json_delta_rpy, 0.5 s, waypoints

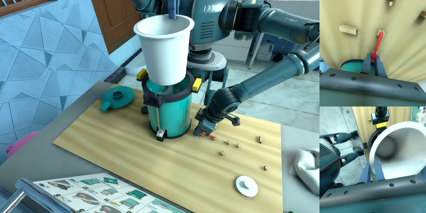R 353 3 428, 5 -1 -100, 100 0 5, 13. L 456 133 29, -1 -38 -93, 100 -2 0, 12. Base. Camera 874 213 583, -62 -36 -70, -42 90 -9

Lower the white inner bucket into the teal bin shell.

{"right": {"position": {"x": 0.5, "y": 3.5, "z": -116.5}, "rotation": {"roll": 0.5, "pitch": -1.0, "yaw": 0.0}, "grip": 0.00}, "left": {"position": {"x": 0.0, "y": 0.1, "z": 0.0}, "grip": 0.00}, "base": {"forward": -0.1, "left": 0.1, "turn_left": 0.0}}
